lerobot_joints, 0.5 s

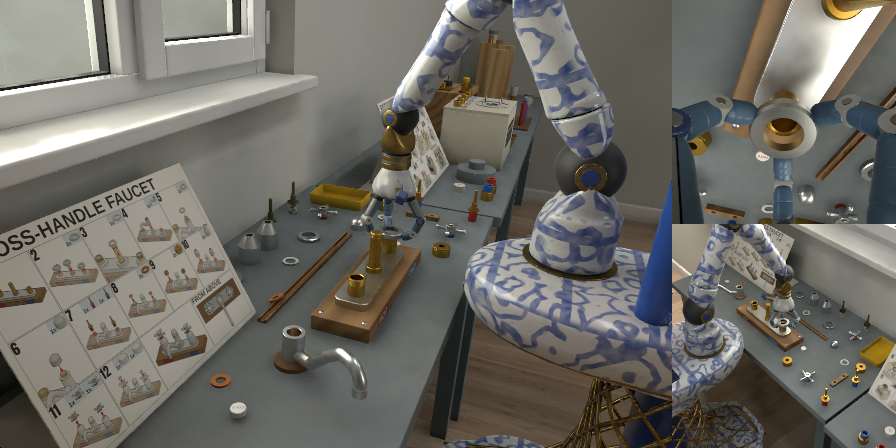R joints -1 22 -12 128 9 31 -13, 408 -57 83, -1 0 -100, 100 -9 -1, 49, tips 0 -33 136, 28 16 135, -28 15 134. Torso joints 477. Base. Camera 127 1008 556, 33 -86 -38, -93 -37 5
{"j1.pos": -1.4, "j2.pos": 22.5, "j3.pos": -12.2, "j4.pos": 127.7, "j5.pos": 9.3, "j6.pos": 31.1, "j7.pos": -12.9, "grip.pos": 34, "thumb_x.pos": 0.0, "thumb_y.pos": -33.0, "thumb_z.pos": 136.2, "index_x.pos": 28.0, "index_y.pos": 16.1, "index_z.pos": 135.1, "middle_x.pos": -28.2, "middle_y.pos": 15.2, "middle_z.pos": 134.5, "t1.pos": 476.8, "forward.pos": 0.0, "left.pos": 0.0, "turn_left.pos": 0.0}

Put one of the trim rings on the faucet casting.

{"j1.pos": -0.2, "j2.pos": 26.0, "j3.pos": -10.5, "j4.pos": 128.5, "j5.pos": 10.9, "j6.pos": 26.3, "j7.pos": -14.5, "grip.pos": 24, "thumb_x.pos": 0.0, "thumb_y.pos": -25.7, "thumb_z.pos": 133.8, "index_x.pos": 16.7, "index_y.pos": 9.8, "index_z.pos": 130.5, "middle_x.pos": -17.6, "middle_y.pos": 8.8, "middle_z.pos": 130.0, "t1.pos": 476.8, "forward.pos": 0.1, "left.pos": 0.1, "turn_left.pos": 0.0}
